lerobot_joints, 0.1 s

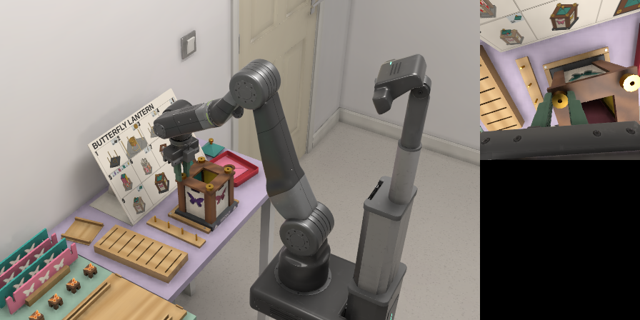R joints 0 30 89 0 60 12, 526 -62 162, 1 0 -100, -20 -98 0, 23. Torso joints 489. Base. Camera -444 1200 1378, 42 -69 -59, -85 -52 1
{"j1.pos": -0.3, "j2.pos": 30.2, "j3.pos": 89.2, "j4.pos": 0.0, "j5.pos": 60.0, "j6.pos": 11.8, "grip.pos": 21, "t1.pos": 488.9, "forward.pos": 0.0, "left.pos": 0.0, "turn_left.pos": 0.0}

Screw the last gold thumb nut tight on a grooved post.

{"j1.pos": -0.3, "j2.pos": 30.3, "j3.pos": 88.9, "j4.pos": 0.1, "j5.pos": 60.3, "j6.pos": 11.5, "grip.pos": 0, "t1.pos": 488.9, "forward.pos": -0.1, "left.pos": -0.1, "turn_left.pos": 0.0}
